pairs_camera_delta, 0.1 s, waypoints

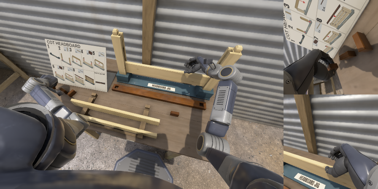R 265 -155 671, -56 16 81, 23 -91 34, 31, tips 15 24 124, 21 70 125, 4 70 125, -12 70 122, -27 72 109. L -612 -51 772, -57 37 73, -16 83 -54, 12, tips 15 -32 124, 23 -59 125, 6 -59 125, -10 -40 59, -21 -40 54. Base. Camera 1379, 0 -55 -84

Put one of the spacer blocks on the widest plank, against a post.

R: position x=+0 y=+0 z=+0 rotation rx=-0.2 ry=+0.2 rz=+0.1 grip=-1 thumb thumb_x=+0 thumb_y=+0 thumb_z=+0 index index_x=+0 index_y=+0 index_z=+0 middle middle_x=+0 middle_y=+0 middle_z=+0 ring ring_x=+0 ring_y=+0 ring_z=+0 little little_x=+0 little_y=+0 little_z=+0 | L: position x=+85 y=-64 z=-64 rotation rx=+0.1 ry=-0.4 rz=-0.3 grip=-12 thumb thumb_x=+4 thumb_y=-28 thumb_z=-11 index index_x=-2 index_y=+14 index_z=-5 middle middle_x=-1 middle_y=+14 middle_z=-6 ring ring_x=-1 ring_y=-2 ring_z=-3 little little_x=+0 little_y=-1 little_z=-1 | base forward=+0 left=+0 turn_left=+0.0
